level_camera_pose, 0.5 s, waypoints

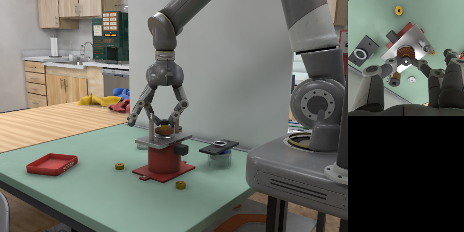R -27 245 1063, 0 100 0, -99 0 -12, 19, tips 0 -22 175, 30 102 173, 0 20 177, -30 103 173. Camera 415, 0 22 98, 100 -1 0
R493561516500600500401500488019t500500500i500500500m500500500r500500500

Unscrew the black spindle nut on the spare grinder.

R493561516500600500401500487029t500495500i500506497m500505500r500502498
